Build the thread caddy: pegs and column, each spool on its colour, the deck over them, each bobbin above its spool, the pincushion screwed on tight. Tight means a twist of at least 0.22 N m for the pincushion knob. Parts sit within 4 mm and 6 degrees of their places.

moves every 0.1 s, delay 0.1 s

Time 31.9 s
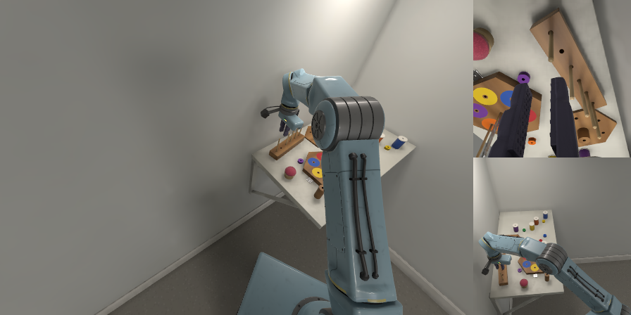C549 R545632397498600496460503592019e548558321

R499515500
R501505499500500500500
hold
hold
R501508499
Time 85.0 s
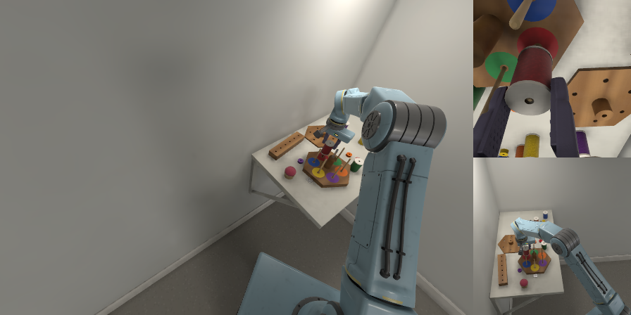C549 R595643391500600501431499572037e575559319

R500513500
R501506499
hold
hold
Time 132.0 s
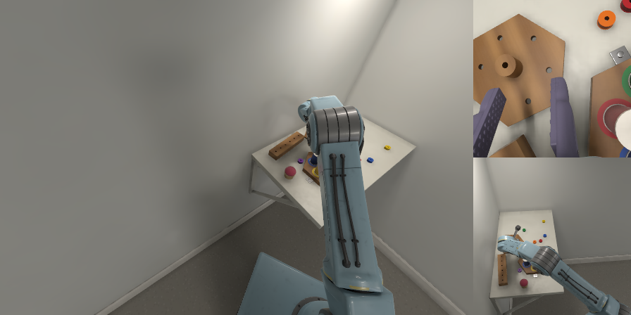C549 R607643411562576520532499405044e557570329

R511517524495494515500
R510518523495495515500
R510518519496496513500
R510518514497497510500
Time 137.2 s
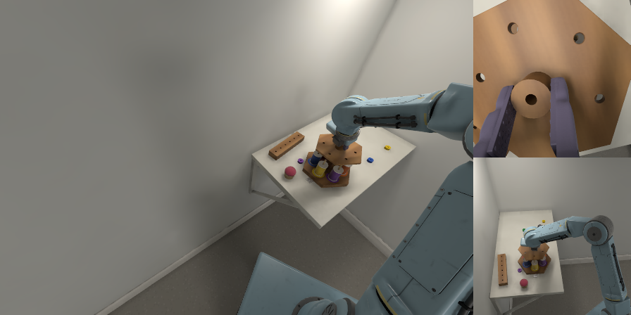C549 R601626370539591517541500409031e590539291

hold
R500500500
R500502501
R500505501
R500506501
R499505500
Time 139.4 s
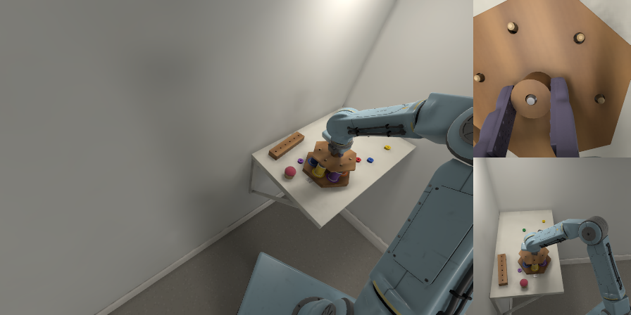C549 R601637370539591517541500409031e591543296

R500505500e503504502
R500504500e502502502
R500502500
hold
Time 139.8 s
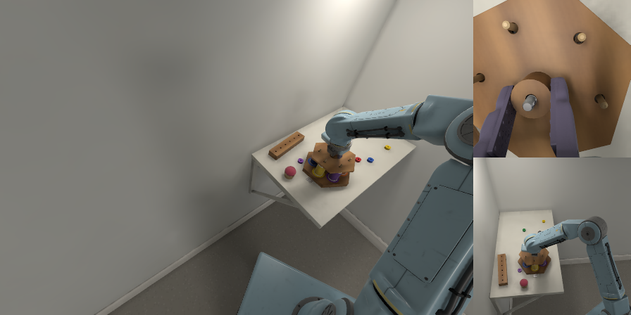C549 R601640370539591517541500409031e592544297

hold
R500501500500500500510
R500501500500500500507
hold
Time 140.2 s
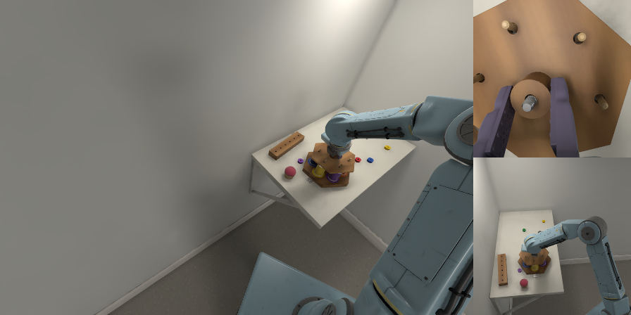C549 R601640370539591517541500409038e592544297

hold
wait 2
R500488499
R499476498500501500497
R494474498500505500500
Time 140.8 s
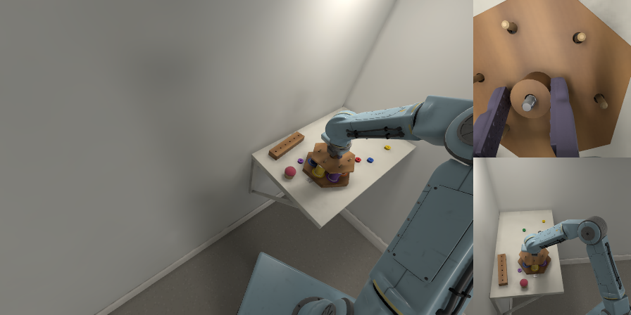C549 R601637370539591517540500409038e591542294

R486483499500509500500
R475494500500517500500
R465504501500524500500
R459510508499529500500e472514530
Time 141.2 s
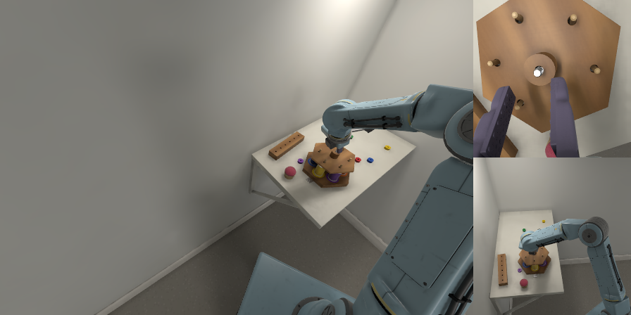C549 R595631370541591512527501404035e585540296

R460512514499530500500e473521535
R465515519500529501500e474525537
R470519522500526500500e477529536
R480527518500519500500
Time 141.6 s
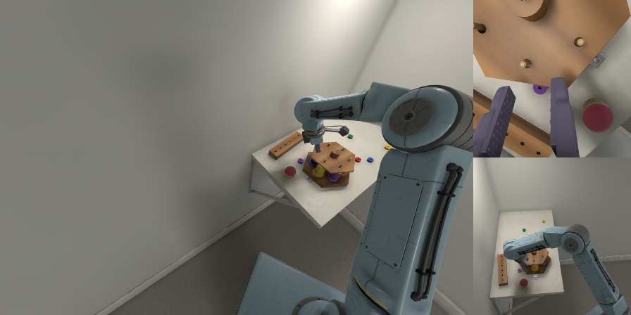C549 R577637376541591491478500402035e571551314

R488534511500511500500
R495535504500505500500
R499534502
R500530500
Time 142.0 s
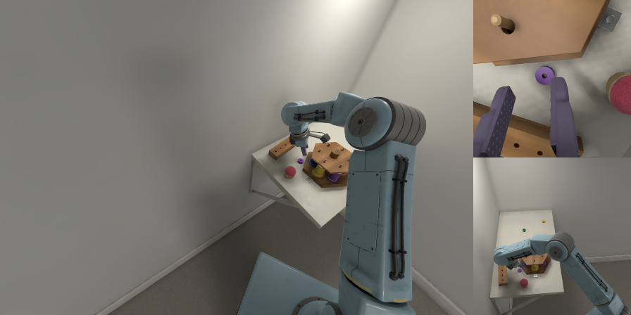C549 R572649381540590484464500407035e568559321

R500524500
R500514500
hold
hold
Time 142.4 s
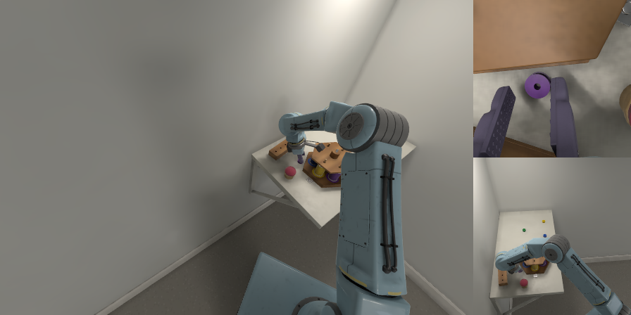C549 R572659380540590484464500407035e568565324

R500500500
R500501500
R500506501
R500511502
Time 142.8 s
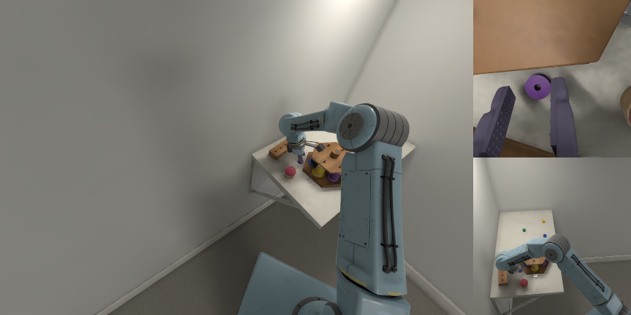C549 R572660381540591485464500407035e568564324

R501512502
R501508502
R501504501
hold
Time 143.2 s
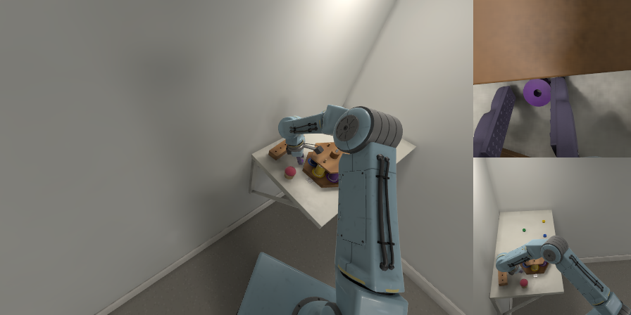C549 R572664381540591485464500407035e568568326

hold
R500500500500500500465
hold
hold
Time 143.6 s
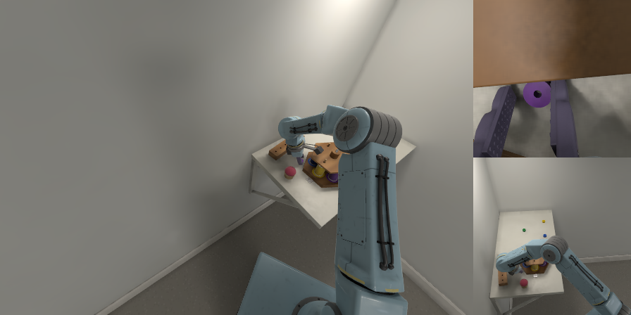C549 R573664381540591485464500407025e568568326

hold
hold
hold
hold
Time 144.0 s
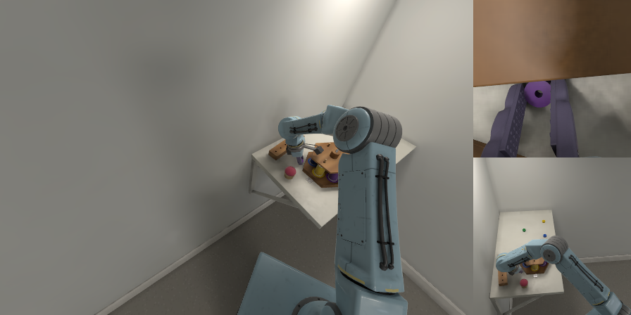C549 R573664381540591485464500407023e568568326

hold
R500487500e504494495
R500472500
R500460499
R500455499
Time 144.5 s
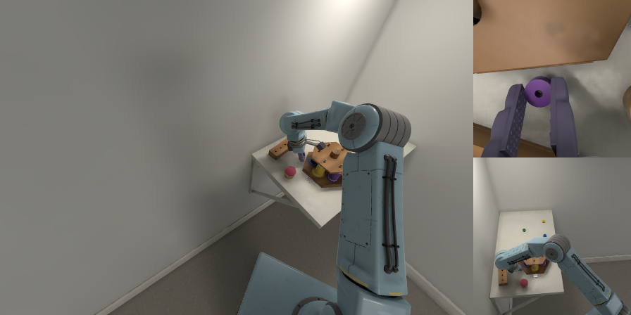C549 R573654381540591485464500407023e569562323

R504452496500499500500
R510455491500498501500
R521465481499496501500
R532476471499495500500e521472468
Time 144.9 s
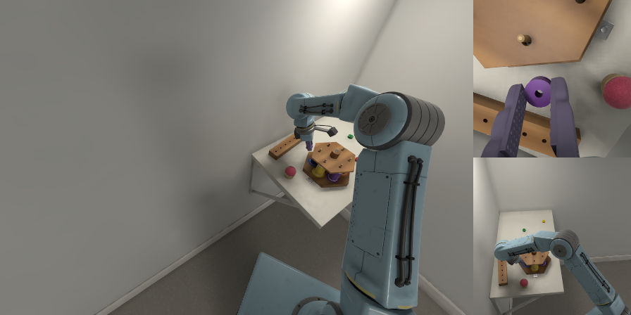C549 R576636378539591486466500406023e569553316

R540486464500493500500
R543491461500492500500
R538496465500493500500
R531500472500495501500
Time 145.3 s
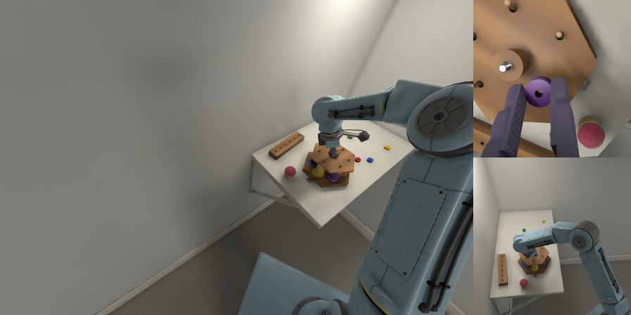C549 R593631363540591490476500403023e578541301

R521507482499497501500
R510514491499498500500
R502513498e506504503
R501506499
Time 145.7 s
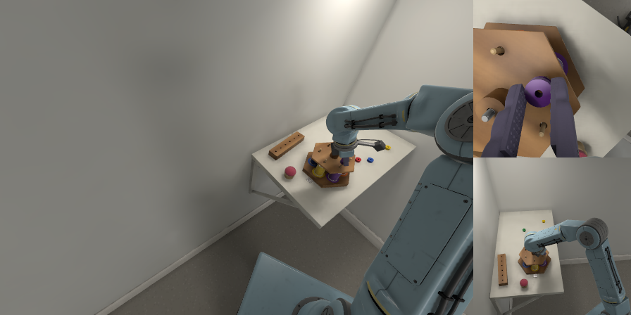C549 R600634356540591491481499402023e582538295

hold
hold
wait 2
R499503501
R499506501
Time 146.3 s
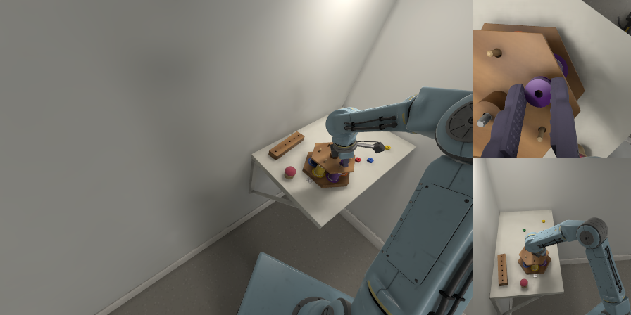C549 R600635356540591491481499402023e583539296

R500509500
R500509499
R500510500
R500510500
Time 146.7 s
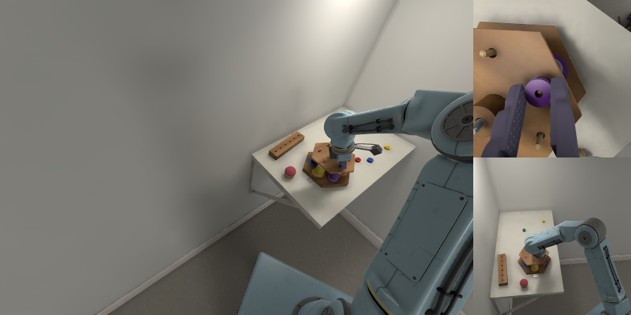C549 R600638356540591491481499402023e584540297

R500506500
hold
R500500500
hold
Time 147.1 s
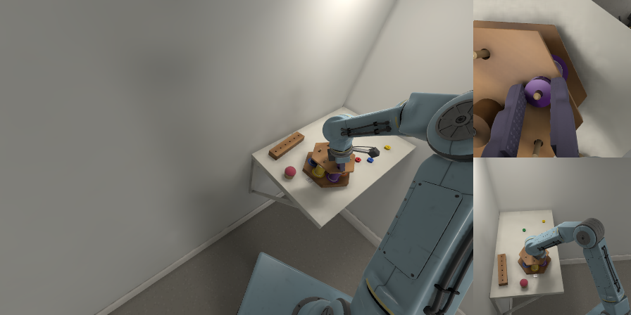C549 R600641356540591491481499402023e584542298

R500500500499500500510
R500500500499500500508
hold
hold
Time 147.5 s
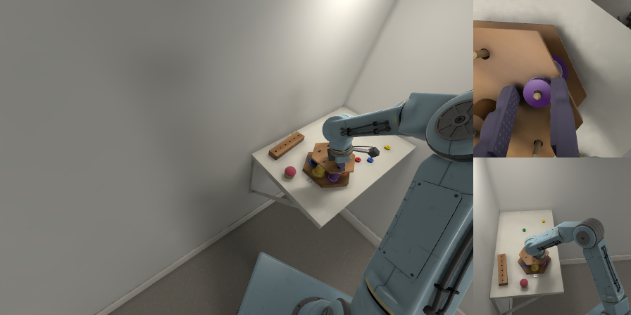C549 R600641356540591490481498402032e584542298

hold
hold
R501490500
R504481501501499501504
R514483508502498504500
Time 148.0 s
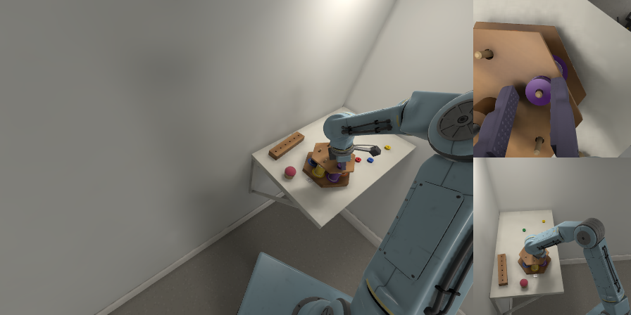C549 R600638356540591490481498402032e584541298

R527491518501497508500
R540497527502495512500e538520502
R547501532503494514500e549530504
R551507533503494515500e556543507
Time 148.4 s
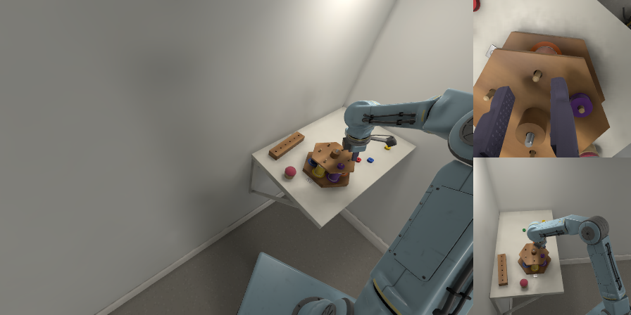C549 R613635365528596495487499401036e593544296

R550515533502494515500e553553511
R546523530502495514500e547560514
R538530526501495511500e535561517
R528537518501496508500e529558514
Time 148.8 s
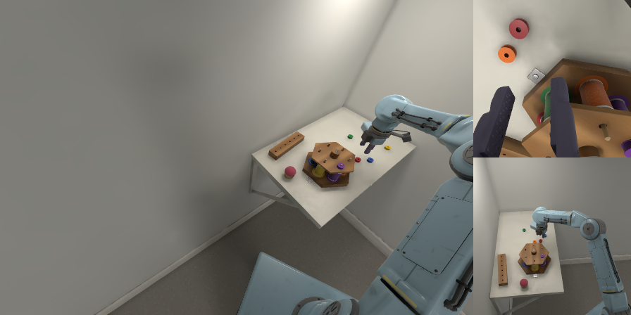C549 R634642378506600499495500400036e615565300

R516540511501498505500e523550507
R507536505e517538503
R502530502e512527501
R499516500500500500500e506514500
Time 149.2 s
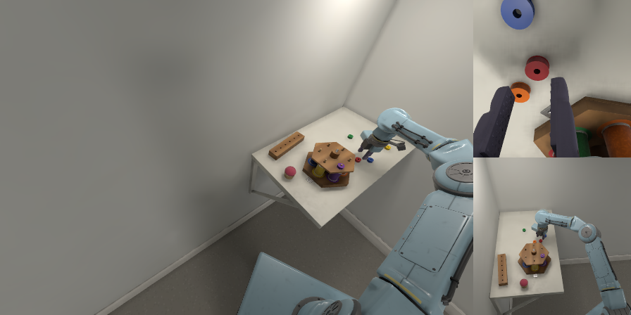C549 R640658382500600500498500400036e625587304

R499505500
hold
hold
R500506501
R499511502
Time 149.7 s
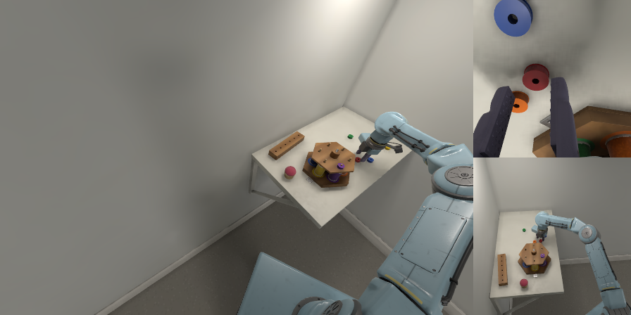C549 R640660383500600500498500400036e626591304

R499512502
R500509502
R500505501
hold
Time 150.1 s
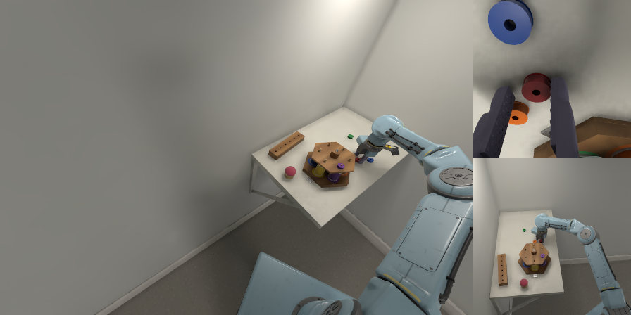C549 R640665383500600500498500400036e626593305

R500500500
R500500500500500500465
hold
hold
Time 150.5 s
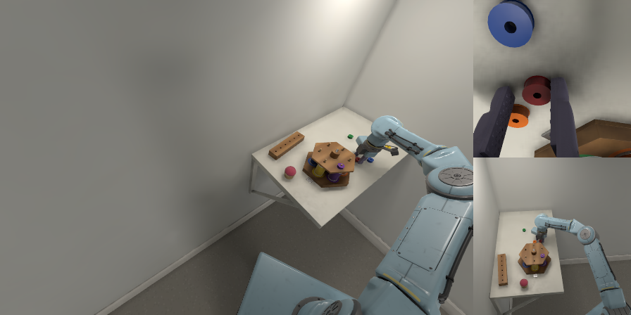C549 R640665383500600500498500400032e626593305

hold
hold
hold
hold
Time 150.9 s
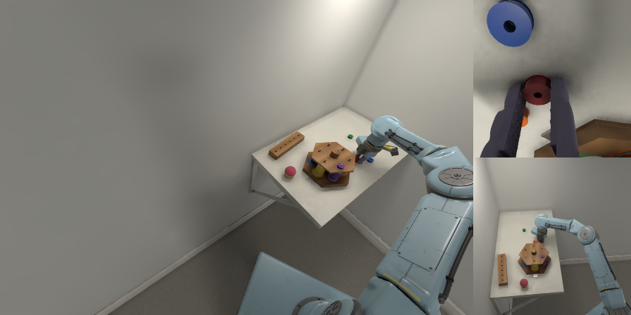C549 R640665383500600500498500400024e626593305

hold
R498487501
R494474502500499500500
R482466506500498500500
R469464510500496500500
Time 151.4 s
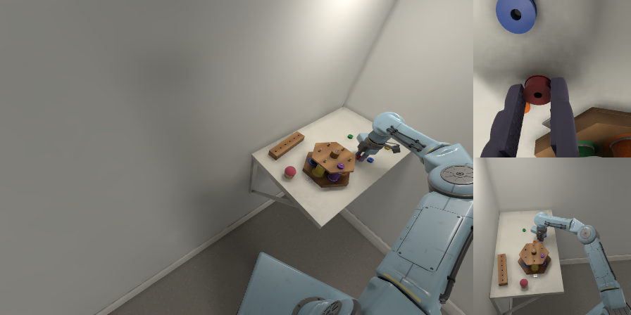C549 R638659384500600500499500400024e625590305

R458460512500495501500e484479506
R454460510500495501500e487483505
R451464503500494501500e488479501
R447469497500493501500e486474497
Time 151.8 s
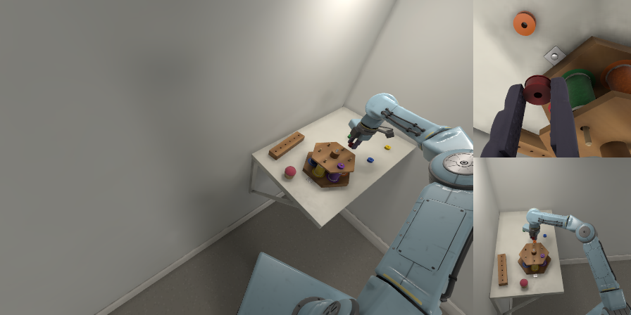C549 R619641389499600501506501400024e618579307

R451477492500494500500e488475495
R459486490500496500500
R475500493500497501500
R488512497
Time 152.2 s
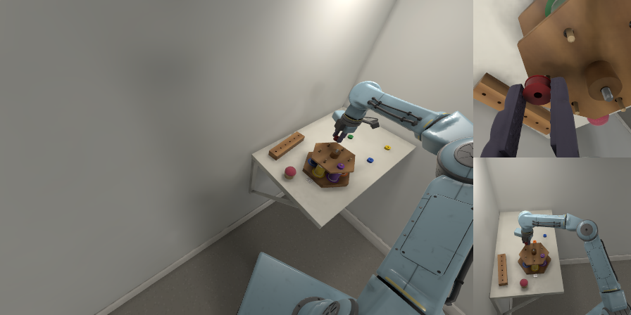C549 R600633385499600501514501401024e614570305

R496512499
R499505499
hold
R501501501
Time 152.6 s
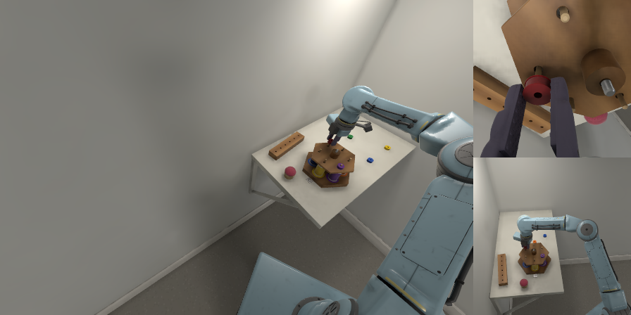C549 R598636385498600501515501401024e614571306

hold
R500500500
R500501500
R500503501
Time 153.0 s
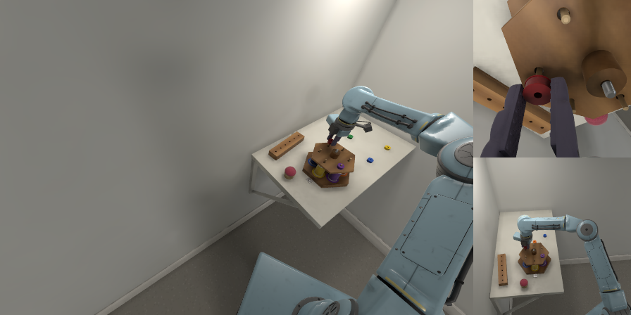C549 R598636385498600501515501401024e614571306

R500506501499499500500
R500508501
R500510500
R500510500
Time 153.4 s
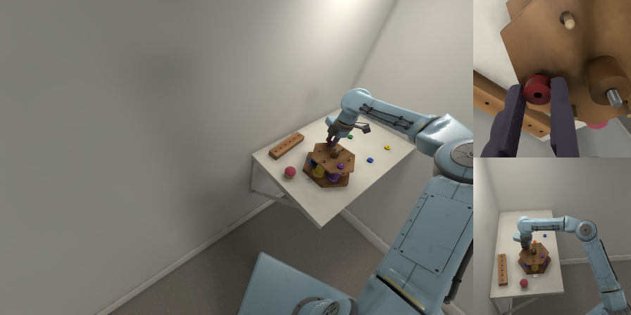C549 R598639385498600500516500401024e614573307

R500510500
R500506500
hold
hold
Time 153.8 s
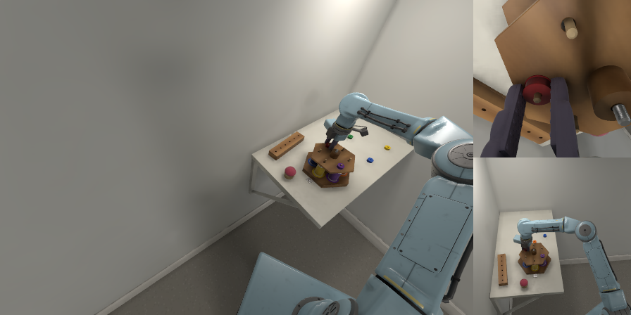C549 R598642385498600500516500401024e615574307

R500501500500501500510
R500501500500500500507
hold
R500500500500500500500
R500499500
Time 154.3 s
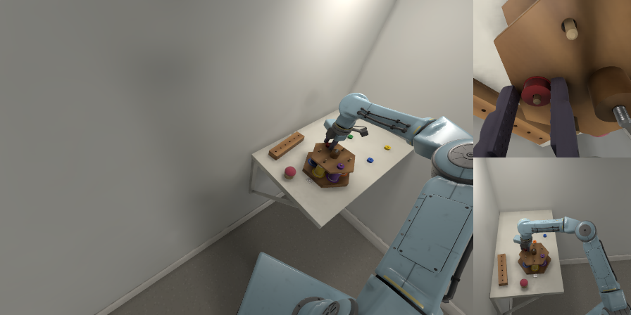C549 R598643385498600500516500401031e615574307

hold
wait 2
R501491500e501499498
R504482500500500500504
R514485505
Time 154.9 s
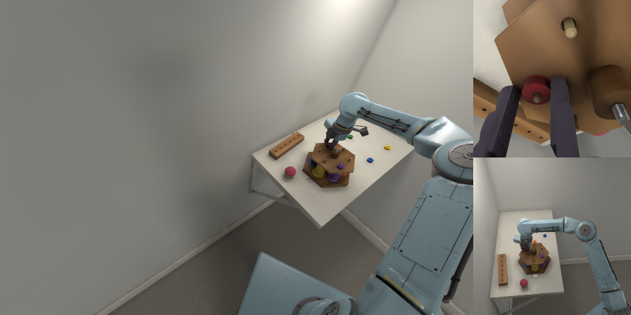C549 R598640385498600500516500401031e615573306

R524494512
R537504518
R547509518500500499500
R552520510e509530508
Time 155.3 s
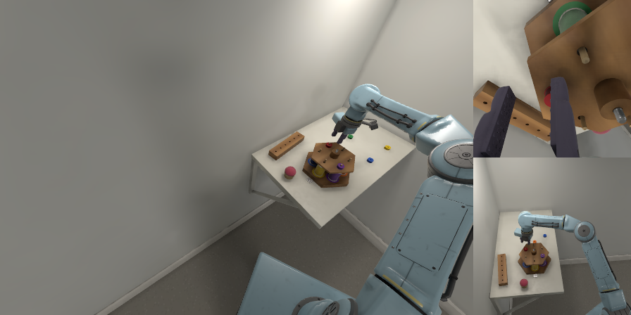C549 R608637390498600500516500401035e615577309

R549528500e516531500
R540535495500500499500
R529537496
R516534498
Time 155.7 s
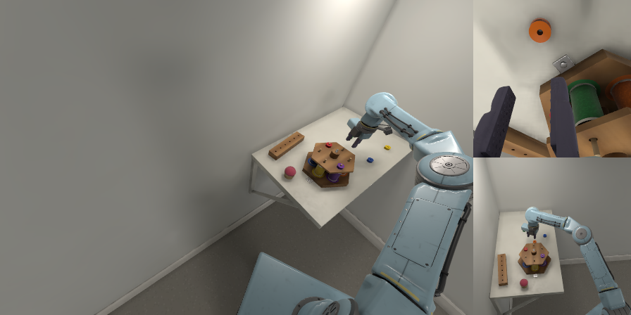C549 R629649391499600499516500401035e619590311

R507526499
R501515499
hold
hold
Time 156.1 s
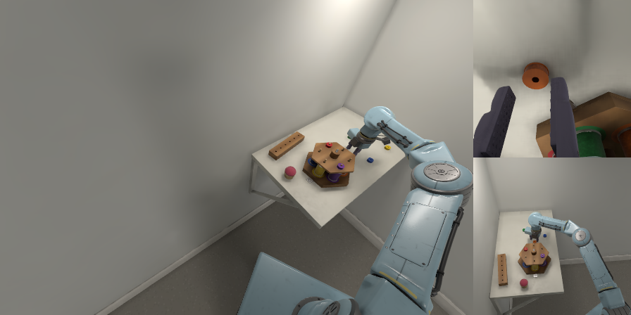C549 R633660390500600499516499401035e622596311

hold
R499506501
R499512502
R500513503
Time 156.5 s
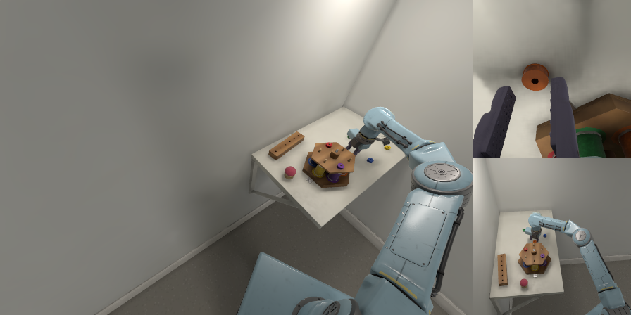C549 R633662391500600500516500401035e622598312

R500509502
R500504501
hold
R500500500
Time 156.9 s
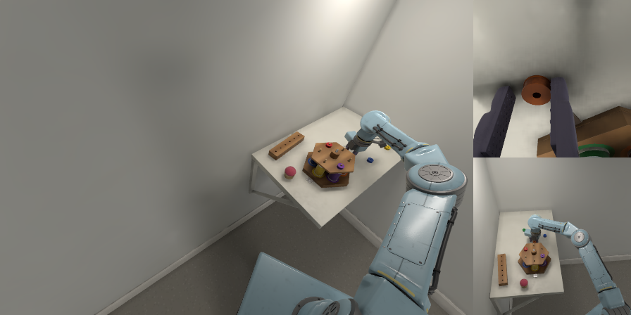C549 R633665391500600499516499401035e622599312

R500500500501500500465
hold
R500500500
hold
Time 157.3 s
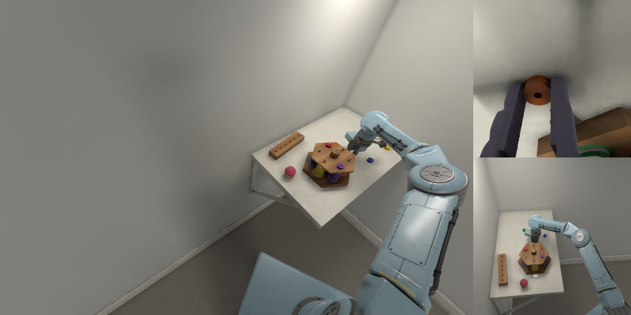C549 R633665391500600500516500401024e622599312

hold
hold
hold
hold
R500488500
